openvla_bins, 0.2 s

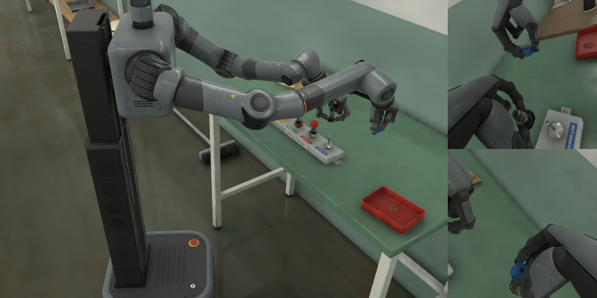R 489 -70 1440, 1 81 59, 65 -45 61, 19, tips 17 26 123, 25 63 125, 6 60 124, -14 43 56. L 366 -100 1540, 0 86 51, -99 -8 13, 14, tips 17 -25 108, 26 -66 109, 6 -44 65, -13 -42 59. Base. Camera 946, -1 -81 -58

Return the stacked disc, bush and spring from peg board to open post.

128 128 128 128 128 128 11 128 128 128 128 128 128 128 128 128 128 128 128 126 136 117 128 131 130 28 128 128 128 128 128 128 128 128 128 128 128 128 128 128 128
